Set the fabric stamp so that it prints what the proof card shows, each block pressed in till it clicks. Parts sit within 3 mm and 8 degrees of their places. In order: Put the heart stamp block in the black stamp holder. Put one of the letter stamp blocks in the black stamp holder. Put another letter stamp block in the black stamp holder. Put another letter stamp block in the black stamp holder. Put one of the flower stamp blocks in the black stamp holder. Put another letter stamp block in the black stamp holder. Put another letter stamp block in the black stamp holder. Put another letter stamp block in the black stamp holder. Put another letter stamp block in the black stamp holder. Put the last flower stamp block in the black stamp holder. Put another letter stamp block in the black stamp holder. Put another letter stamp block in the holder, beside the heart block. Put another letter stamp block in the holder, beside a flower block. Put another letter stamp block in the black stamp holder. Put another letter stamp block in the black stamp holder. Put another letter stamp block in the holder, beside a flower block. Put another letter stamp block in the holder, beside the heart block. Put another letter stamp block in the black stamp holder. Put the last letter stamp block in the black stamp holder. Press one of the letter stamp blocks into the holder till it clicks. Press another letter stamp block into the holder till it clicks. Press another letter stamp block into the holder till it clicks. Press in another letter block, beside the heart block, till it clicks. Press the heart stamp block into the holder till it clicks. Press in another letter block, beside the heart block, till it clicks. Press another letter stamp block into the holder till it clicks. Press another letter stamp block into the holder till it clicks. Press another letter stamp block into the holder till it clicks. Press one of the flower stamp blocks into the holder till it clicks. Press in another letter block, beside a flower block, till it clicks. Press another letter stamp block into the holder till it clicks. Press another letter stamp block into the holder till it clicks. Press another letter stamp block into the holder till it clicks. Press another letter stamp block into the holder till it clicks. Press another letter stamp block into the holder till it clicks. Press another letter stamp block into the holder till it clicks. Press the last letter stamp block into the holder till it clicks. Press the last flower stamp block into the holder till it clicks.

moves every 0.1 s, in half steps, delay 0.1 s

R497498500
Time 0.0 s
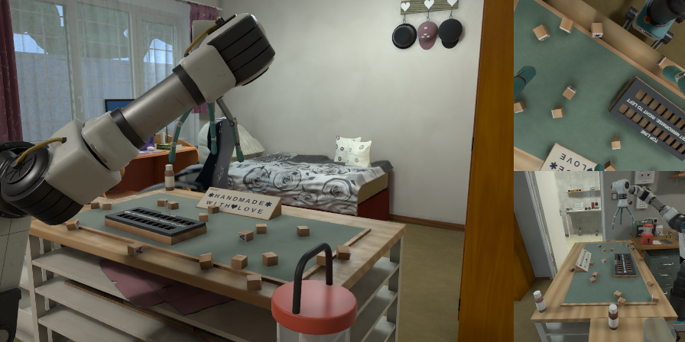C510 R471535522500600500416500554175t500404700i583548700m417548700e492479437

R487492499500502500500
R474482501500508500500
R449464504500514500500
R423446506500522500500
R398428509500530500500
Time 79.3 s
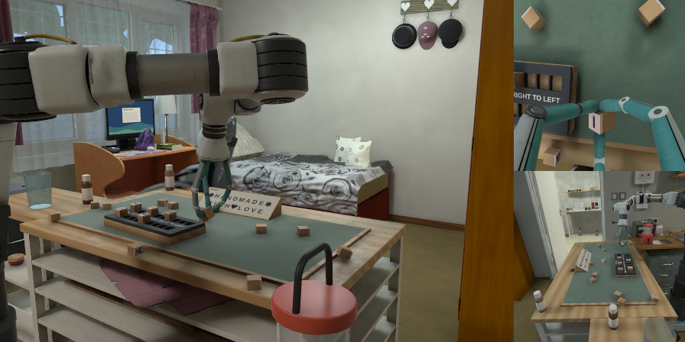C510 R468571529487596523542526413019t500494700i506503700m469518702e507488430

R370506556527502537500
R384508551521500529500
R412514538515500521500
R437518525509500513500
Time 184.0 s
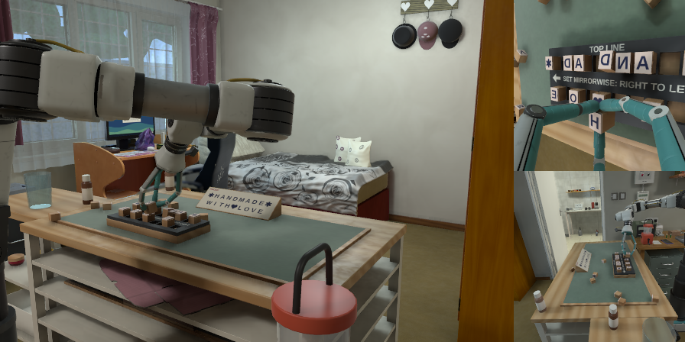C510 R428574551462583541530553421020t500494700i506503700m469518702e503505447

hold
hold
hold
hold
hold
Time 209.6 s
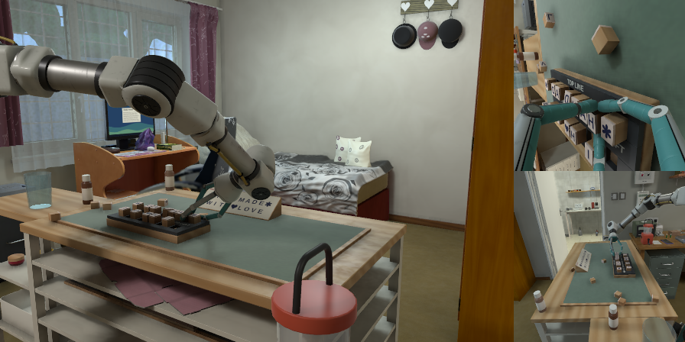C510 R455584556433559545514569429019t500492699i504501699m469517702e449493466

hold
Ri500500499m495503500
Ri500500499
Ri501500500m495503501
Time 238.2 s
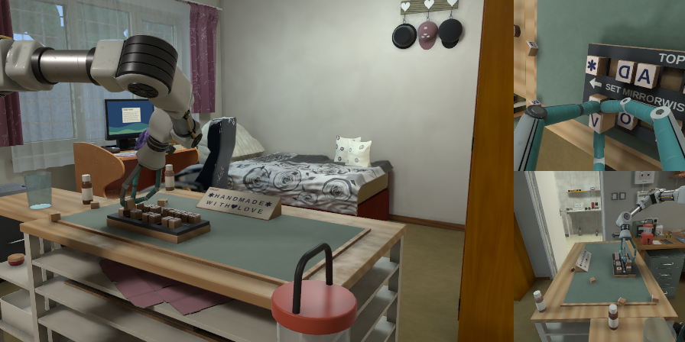C510 R409574568455583533540552425020t500495700i505505699m468518703e448483460

hold
hold
hold
hold
R496498498
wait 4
R498506501506500501500
R497516502511498502500
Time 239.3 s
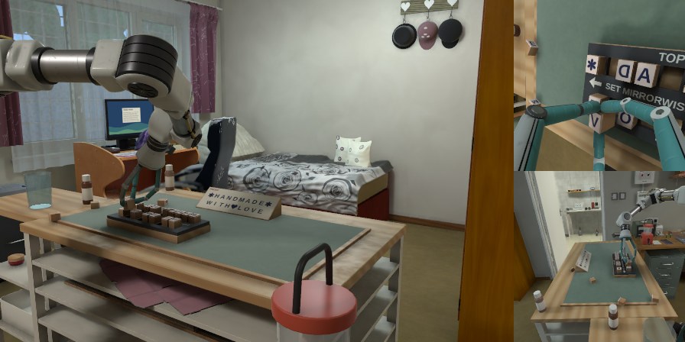C510 R408574568455583533540552425020t500495700i505505699m468518703e448483460

R500524503511498502500
R500526503
R498522501
R497516502
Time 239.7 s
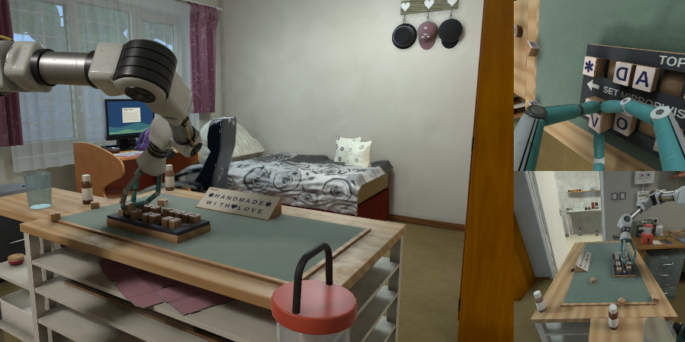C510 R409578569454581537540556428020t500495700i505505699m468518703e447486459

R494510502
R493506500
R492502499
R492502499500500503500
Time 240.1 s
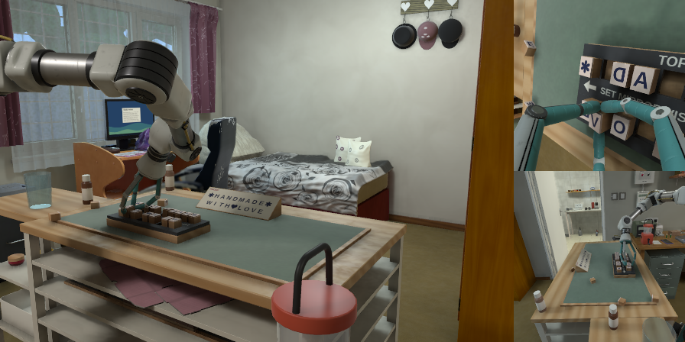C510 R408580569454581537540556428020t500495700i505505699m468518703e448486459

R498506497499500513500
R506512498499500526500
R513518498500500537500
R516520498500500542500t500499500i500498500
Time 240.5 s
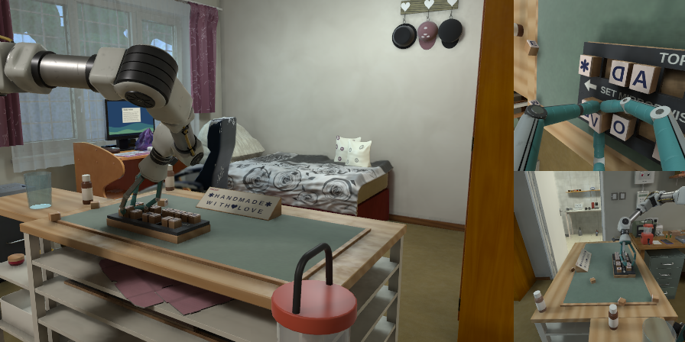C510 R408581569448577537536559427019t500495700i506505699m469518703e447488459

R509516499502500533500t500498500i500497500
Ri500496500
R500500500501500509500i499498500
Rt500501499i499500500
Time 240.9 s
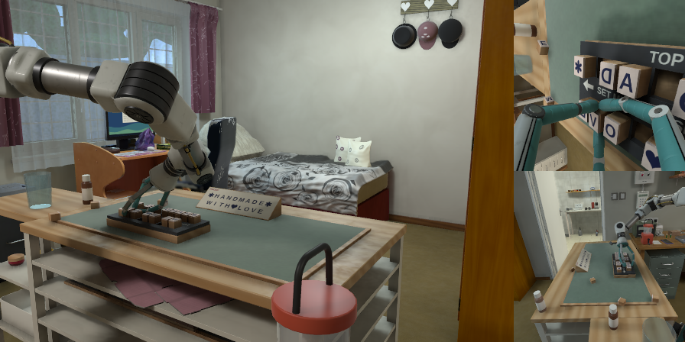C510 R409583569436567537525564428020t500492700i506502700m469517703e447496460

Ri499501500
R497498500
Rt500502500m495503500
hold
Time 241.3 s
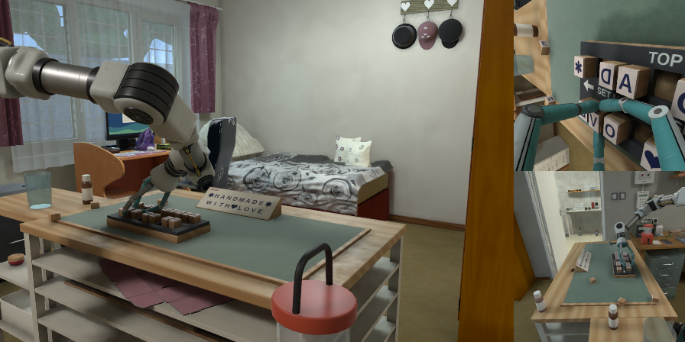C510 R409583569435566537525565428020t500493699i506503700m469517703e447496460

Rt500501501m495503501
Rm498501499
Rm498501499
Rm498502499
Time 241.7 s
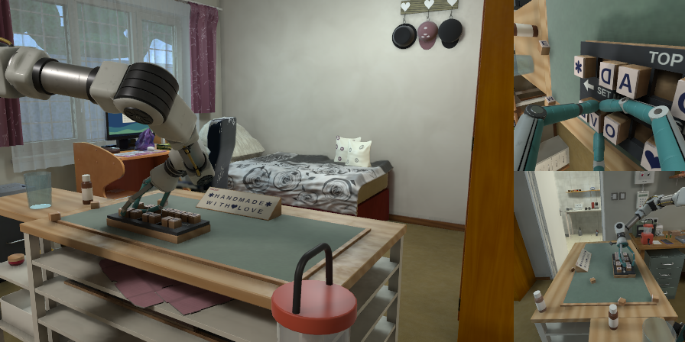C510 R409583569435566537525564428024t500493700i506503700m464520703e447496460

Rt500500499m498502499
Rm498502499
hold
Rm498501499
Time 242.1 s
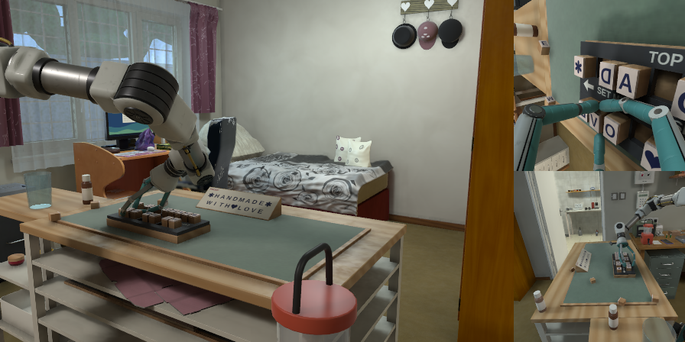C510 R409583569435566537525564428026t500493699i506503700m461523701e447496460

hold
Rm500500499
hold
Rm501499499
hold
R498496501
R500484503
R499468506e500498500
R493448510492504503500e502490503
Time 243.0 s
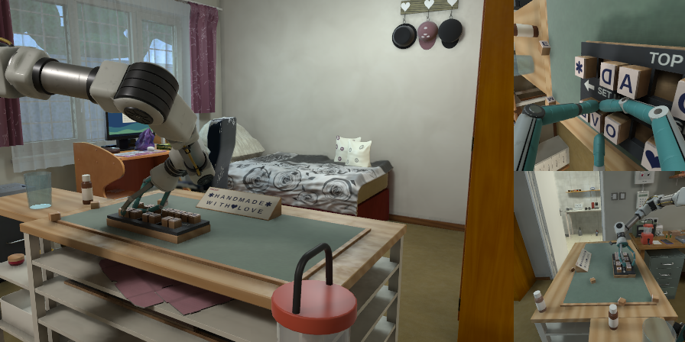C510 R409582569435566537525564428026t500493699i506503700m461522700e447496460

R482436520482510506500e508476519
R463444541459524515500
R441460565435538522500
R423478582411556530500
